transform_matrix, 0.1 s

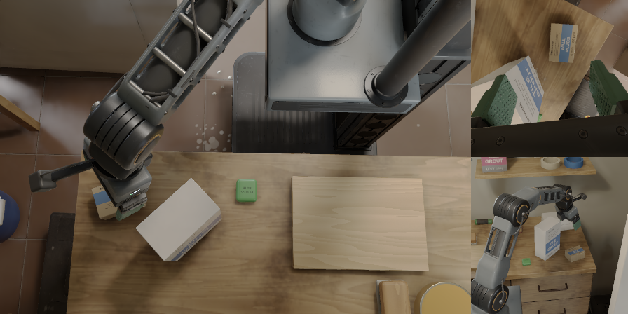R 433 405 217, 29 19 -94, 56 -83 0, 86. Camera 249 519 924, -1 -22 -98, -100 -2 1
matrix: 0.777 0.557 0.292 0.433 0.522 -0.830 0.194 0.405 0.350 0.002 -0.937 0.217; gripper: 0.086

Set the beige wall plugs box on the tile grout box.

matrix: 0.819 0.480 0.313 0.463 0.453 -0.877 0.158 0.397 0.351 0.012 -0.936 0.180
